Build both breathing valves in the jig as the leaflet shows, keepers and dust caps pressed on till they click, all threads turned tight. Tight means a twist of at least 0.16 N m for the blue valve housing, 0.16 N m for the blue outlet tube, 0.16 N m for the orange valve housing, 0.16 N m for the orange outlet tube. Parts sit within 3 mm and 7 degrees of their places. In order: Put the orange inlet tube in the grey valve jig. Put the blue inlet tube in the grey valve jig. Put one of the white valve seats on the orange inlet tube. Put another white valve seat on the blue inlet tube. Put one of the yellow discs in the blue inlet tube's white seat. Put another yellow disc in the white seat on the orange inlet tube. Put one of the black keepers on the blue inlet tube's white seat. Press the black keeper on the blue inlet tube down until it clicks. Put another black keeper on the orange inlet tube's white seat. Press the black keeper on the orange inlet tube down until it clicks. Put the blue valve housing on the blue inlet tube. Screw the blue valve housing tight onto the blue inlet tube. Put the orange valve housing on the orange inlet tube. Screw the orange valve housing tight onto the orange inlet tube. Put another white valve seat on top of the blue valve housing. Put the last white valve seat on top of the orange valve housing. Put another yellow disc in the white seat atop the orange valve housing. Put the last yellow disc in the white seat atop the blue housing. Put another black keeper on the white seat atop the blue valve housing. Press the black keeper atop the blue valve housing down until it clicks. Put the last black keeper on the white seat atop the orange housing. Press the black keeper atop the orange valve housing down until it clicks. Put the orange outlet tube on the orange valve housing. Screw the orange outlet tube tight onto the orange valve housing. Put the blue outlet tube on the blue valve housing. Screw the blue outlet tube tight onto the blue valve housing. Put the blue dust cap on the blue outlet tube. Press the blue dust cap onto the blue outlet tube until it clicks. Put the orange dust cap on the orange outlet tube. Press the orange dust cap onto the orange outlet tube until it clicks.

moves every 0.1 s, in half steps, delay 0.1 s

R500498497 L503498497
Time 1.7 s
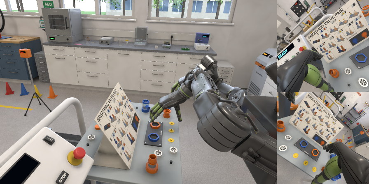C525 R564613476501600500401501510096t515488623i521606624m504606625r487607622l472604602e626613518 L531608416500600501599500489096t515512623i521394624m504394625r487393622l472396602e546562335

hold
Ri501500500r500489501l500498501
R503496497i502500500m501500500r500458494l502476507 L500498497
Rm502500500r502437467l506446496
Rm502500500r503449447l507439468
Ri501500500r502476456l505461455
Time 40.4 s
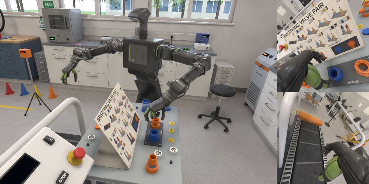C525 R376630562502600498438500422063t515507624i524586626m506586625r490541566l478539559e388601656 L523631457501600502599499510065t515493624i524414626m506414625r490460566l478461559e596570511

L475398533500492500500t500491500i499503500m500504500r500499499l500500499
L464410550500488500500t500497500i499500500m500501500r500499500l501500500
L454428566500486500500t500491500i499504500m500505500r500500499l501500499
L444446580500482500500t500502500i500502500m500501500r500500501l500500501e504470507
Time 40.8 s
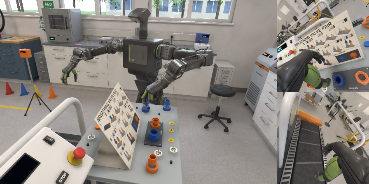C525 R376630562502600498438500422063t515507624i524586626m506586625r490541566l478539559e388601656 L516610465501600502598499517057t515488624i523415626m506416625r490459566l479461559e599564513

L437462585500480500500e498470504
L436474589500480500500e487472497
L437480590501480502500m500499500e479472494
L437478590500478503500e468466490
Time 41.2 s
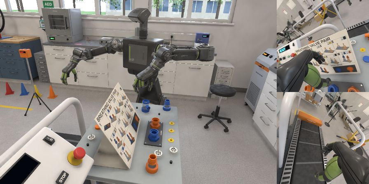C525 R376630562502600498438500422063t515507624i524586626m506586625r490541566l478539559e388601656 L501602486501600501594499533057t515489624i523417626m506417625r490460566l478461560e597557513

L436480589500478500500e455458485
L436478589500478500500e442452483
L437480590500478500500e430446484
L437480590498478501500e419440489
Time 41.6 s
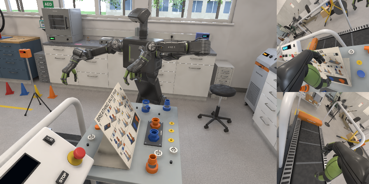C525 R376630562502600498438500422063t515507624i524586626m506586625r490541566l478539559e388601656 L488599503501600500589499546058t515489624i523417626m506417625r490460566l478461560e585547510

L436480589500478503500e407438496
L437492587501478502500e395442501
L439512586500478500500e383452502
L449540573500482500500e386474503
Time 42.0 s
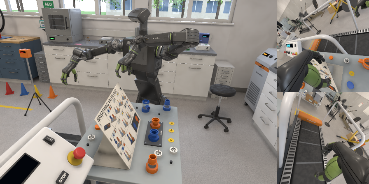C525 R376630562502600498438500422063t515507624i524586626m506586625r490541566l478539559e388601656 L474597523500600500580500560058t515489624i523417626m506417625r490460566l478461560e562534510

L463572553501488502500e401504496
L481596531501492502500e419530486
L493606511e437552479
L495608497e450566476
